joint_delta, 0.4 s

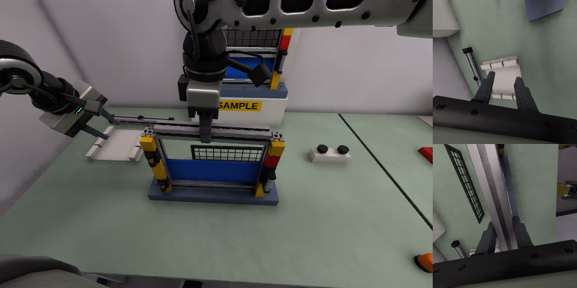R joints 115 -4 -99 82 -63 82 160, 372 110 249, -1 4 -100, -98 -21 0, 30. L joints 102 97 -95 128 -100 75 -76, 377 391 193, 42 0 -91, -86 31 -40, 37. Torso joints 402. Base. Head 15 45. Camera 119 21 478, 68 18 -71, 26 -97 0

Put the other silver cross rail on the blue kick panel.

R498481489490494507499470 B500500500
